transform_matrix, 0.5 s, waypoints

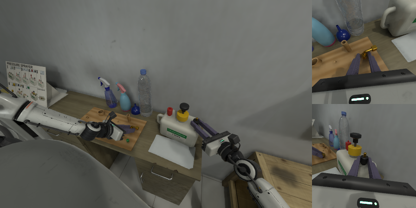R 571 107 147, 53 83 -17, 84 -54 0, 29. L 405 428 31, 72 -1 -69, -1 -100 0, 31. Base. Head 36 40. Camera 139 49 594, 62 44 -64, 58 -81 0
right matrix: 0.096 0.840 0.535 0.571 0.143 -0.543 0.827 0.107 0.985 -0.003 -0.173 0.147; gripper: 0.029
left matrix: 0.694 -0.015 0.720 0.405 -0.008 -1.000 -0.012 0.428 0.720 0.003 -0.694 0.031; gripper: 0.031
base: 0.000 0.000 0.000
head: 0.620 0.699

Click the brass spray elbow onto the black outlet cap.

right matrix: 0.097 0.839 0.535 0.571 0.143 -0.544 0.827 0.108 0.985 -0.004 -0.173 0.147; gripper: 0.000
left matrix: 0.694 -0.023 0.720 0.407 -0.014 -1.000 -0.018 0.428 0.720 0.002 -0.694 0.030; gripper: 0.000
head: 0.618 0.699
